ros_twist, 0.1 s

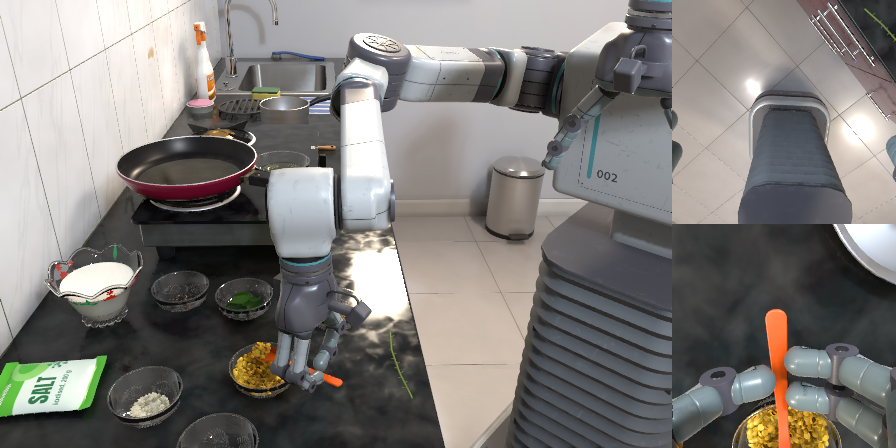R 727 -178 61, 0 7 -100, 98 19 1, 5, tips 0 -13 130, 12 8 131, -12 8 131. L 498 52 332, 0 0 -100, 0 -100 0, 126, tips 0 75 145, 12 -74 147, -12 -74 147. Camera 1106 217 563, -64 -61 -46, -69 72 1

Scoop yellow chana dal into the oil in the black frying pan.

right_twist: {linear: {x: -0.009, y: -0.034, z: 0.110}, angular: {x: -0.31, y: -0.07, z: -0.07}}
right_gripper: {position: 0.001}
right_thumb: {thumb_x: 0.000, thumb_y: 0.000, thumb_z: 0.000}
right_index: {index_x: 0.000, index_y: 0.000, index_z: 0.000}
right_middle: {middle_x: 0.000, middle_y: 0.000, middle_z: 0.000}
left_twist: {linear: {x: 0.000, y: 0.000, z: 0.000}, angular: {x: 0.00, y: 0.00, z: 0.00}}
left_gripper: {position: 0.126}
left_thumb: {thumb_x: 0.000, thumb_y: 0.000, thumb_z: 0.000}
left_index: {index_x: 0.000, index_y: 0.000, index_z: 0.000}
left_middle: {middle_x: 0.000, middle_y: 0.000, middle_z: 0.000}
